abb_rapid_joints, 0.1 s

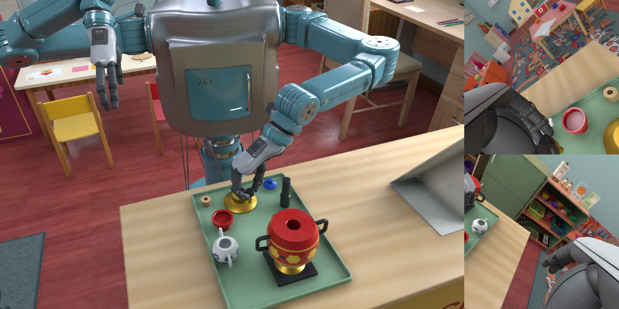R joints 114 64 -56 138 90 -105 70, 406 -242 310, 0 0 -100, 100 0 0, 96, tips 15 -12 123, 21 106 124, 4 106 125. L joints 103 30 -92 91 93 -51 -5, 571 39 126, 0 0 -100, -43 90 0, 11, tips 15 -32 124, 21 -57 125, 4 -59 126. Torso joints 195. Base. Camera 1152 -32 682, -79 5 -61, 9 100 -3
T_ROB_R: MoveAbsJ [114.2,63.9,-56.1,137.8,89.8,-105.0,70.5], vmax, fine, tool0;
T_ROB_R: g_MoveTo 96.0;
T_ROB_R: Set_thumb [15.0,-12.0,123.1];
T_ROB_R: Set_index [21.2,105.6,124.3];
T_ROB_R: Set_middle [4.0,106.3,125.3];
T_ROB_L: MoveAbsJ [103.1,30.3,-91.7,90.7,93.2,-51.1,-5.4], vmax, fine, tool0;
T_ROB_L: g_MoveTo 11.0;
T_ROB_L: Set_thumb [15.5,-32.3,124.1];
T_ROB_L: Set_index [21.3,-57.5,124.8];
T_ROB_L: Set_middle [4.3,-59.2,125.8];
Set_torso [195.1];
Set_base [0.0,0.0,0.0];

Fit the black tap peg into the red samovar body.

T_ROB_L: MoveAbsJ [102.1,31.4,-89.6,81.9,102.4,-54.6,-22.3], vmax, fine, tool0;
T_ROB_L: g_MoveTo 0.0;
T_ROB_L: Set_thumb [16.5,-47.2,119.1];
T_ROB_L: Set_index [20.1,-48.9,122.1];
T_ROB_L: Set_middle [4.8,-52.3,122.6];
Set_base [0.0,0.1,0.0];
